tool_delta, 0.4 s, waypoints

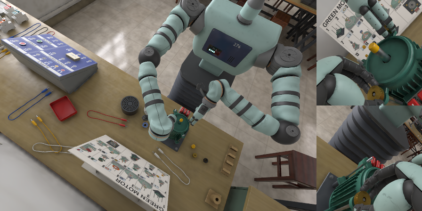R 147 685 241, 1 100 0, 72 0 69, 17, tips 14 24 104, 20 54 105, 5 54 104. L 279 685 275, 0 100 0, 52 0 86, 17, tips 12 -25 104, 20 -54 105, 5 -55 104. Base. Camera 1659, 13 89 44, 99 -15 0

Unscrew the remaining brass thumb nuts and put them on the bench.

R500500500500501545504t500498500i500503500m500503500 L499499500500499545504t500503500i500498500m500498500 B500500500
